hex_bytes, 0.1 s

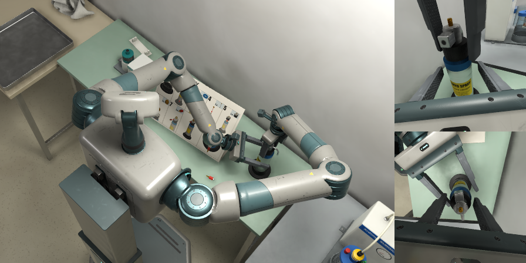R 401 1561 844, 0 100 0, 73 0 69, 68. L 405 1624 844, 93 34 -13, -13 0 -99, 88. Base. Camera 1761, 6 86 51, 100 -7 0

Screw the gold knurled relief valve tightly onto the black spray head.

8017FF72380080080077C7FB7FB7188008008004F4800800800
